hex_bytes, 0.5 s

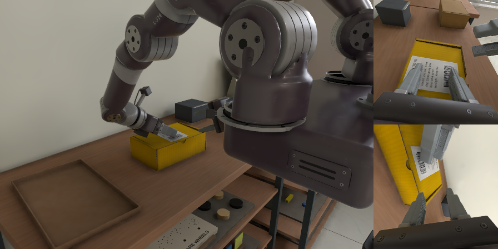R 48 305 870, -63 43 65, -30 -90 31, 44. L -67 338 879, 61 52 60, 68 3 -73, 56. Base. Camera 428, 0 34 94, 100 0 0

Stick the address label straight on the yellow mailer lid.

41DA519A1A8980081609F7FF8038048007F9809102800800800
